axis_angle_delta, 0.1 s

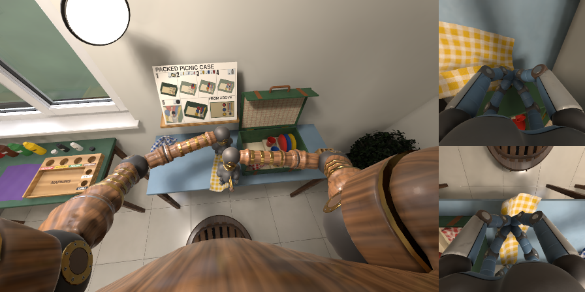R 407 -95 151, 0 3 -100, 72 69 2, 3, tips 0 -13 174, 9 -2 172, -4 10 172, -12 0 173. L 616 -99 151, 26 -7 -96, 71 69 15, 3, tips 0 12 174, 8 1 172, 1 -10 172, -13 1 174. Base. Camera 106 -11 1006, 53 -7 -84, -13 -99 0

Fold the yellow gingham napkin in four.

right position: 0.0 -1.1 -0.7; rotation: -0.99 0.15 0.02 0.8; gripper: 0.0; thumb: 0.0 2.1 -1.5; index: -2.8 0.2 -2.1; middle: 0.3 -2.8 -2.2; ring: 3.1 0.0 -2.4
left position: -0.1 -1.0 -0.6; rotation: -0.85 0.52 -0.13 0.4; gripper: 0.0; thumb: 0.0 -2.0 -1.5; index: -2.7 -0.1 -2.1; middle: -0.1 2.8 -2.2; ring: 3.1 -0.1 -2.4
base: 0.0 0.0 0.0
